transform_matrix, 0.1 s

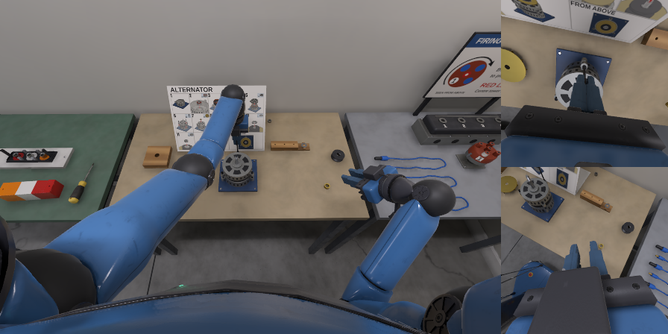R 457 -264 306, 60 38 -70, 65 -74 16, 20. L 679 105 167, 0 0 -100, 8 -100 0, 4. Base. Camera 99 5 888, 53 4 -84, 8 -100 0
right matrix: 0.457 0.655 0.602 0.457 0.557 -0.738 0.380 -0.264 0.693 0.161 -0.702 0.306; gripper: 0.020
left matrix: 0.997 0.081 -0.001 0.679 0.081 -0.997 -0.003 0.105 -0.001 0.003 -1.000 0.167; gripper: 0.004
base: 0.000 0.000 0.000

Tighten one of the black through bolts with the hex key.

left matrix: 0.997 0.082 0.000 0.679 0.082 -0.997 -0.004 0.105 0.000 0.004 -1.000 0.169; gripper: 0.000
